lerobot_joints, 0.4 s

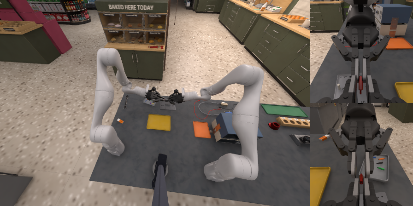R joints 2 58 -13 97 102 -59 -30, 517 40 118, -8 92 -38, 100 8 0, 5. L joints -9 55 -2 109 98 -71 -17, 512 93 126, 8 -94 -32, -100 -8 0, 14. Camera -86 17 820, 61 14 -78, 22 -98 0
{"right_j1.pos": 2.0, "right_j2.pos": 57.7, "right_j3.pos": -12.7, "right_j4.pos": 97.1, "right_j5.pos": 102.0, "right_j6.pos": -58.7, "right_j7.pos": -29.6, "right_grip.pos": 6, "left_j1.pos": -9.0, "left_j2.pos": 55.1, "left_j3.pos": -2.4, "left_j4.pos": 109.1, "left_j5.pos": 98.5, "left_j6.pos": -71.0, "left_j7.pos": -16.6, "left_grip.pos": 16}

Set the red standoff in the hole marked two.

{"right_j1.pos": 1.4, "right_j2.pos": 56.9, "right_j3.pos": -13.0, "right_j4.pos": 98.1, "right_j5.pos": 102.0, "right_j6.pos": -58.0, "right_j7.pos": -23.7, "right_grip.pos": 4, "left_j1.pos": -10.0, "left_j2.pos": 57.0, "left_j3.pos": -1.1, "left_j4.pos": 103.2, "left_j5.pos": 104.0, "left_j6.pos": -73.7, "left_j7.pos": -19.8, "left_grip.pos": 16}
